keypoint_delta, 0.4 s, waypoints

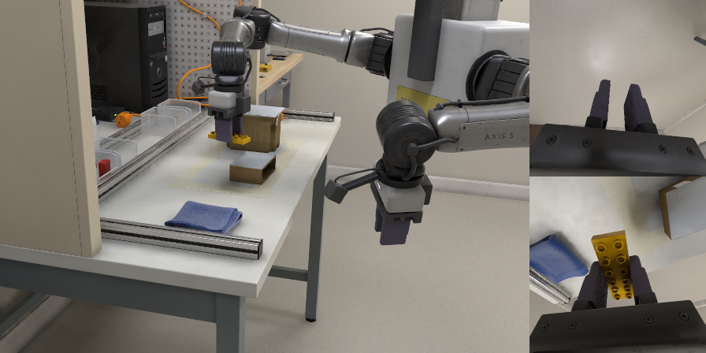R -70 368 1282, 1 100 0, 50 -1 87, 31. L 206 382 817, 3 97 25, -9 -24 97, 22. Base. Camera 521, 1 34 94, 100 -3 0

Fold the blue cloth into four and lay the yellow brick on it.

R477532391506500501489501496 L500500500500500500500500500 B500500500
